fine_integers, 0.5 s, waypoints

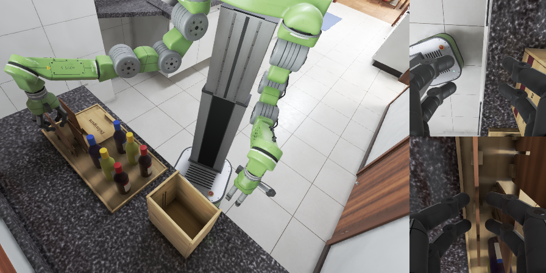R 528 -560 150, 0 0 -100, -93 36 0, 17, tips 18 -16 146, 18 17 146, -18 17 146, -18 -16 146. L 510 210 159, 0 0 -100, 94 -34 0, 54, tips 18 35 147, 18 -35 147, -18 -35 147, -18 35 147. Base. Camera 907 103 874, -63 -11 -77, -34 93 15
52751,-56043,14974,17710,-25940,-18,1673,1842,-1620,14639,1842,1653,14624,-1842,1667,14630,-1842,-1643,14636,51026,20987,15879,-25740,-17995,37,5407,1842,3516,14677,1842,-3491,14670,-1842,-3491,14670,-1842,3493,14670,0,0,0

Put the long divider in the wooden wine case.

52759,-56069,14978,17702,-25944,-37,290,1842,-746,14642,1842,1007,14632,-1842,1022,14638,-1842,-898,14645,51038,20989,15870,-25762,-17977,47,5434,1842,3545,14674,1842,-3497,14692,-1842,-3497,14692,-1842,3498,14692,1,23,2
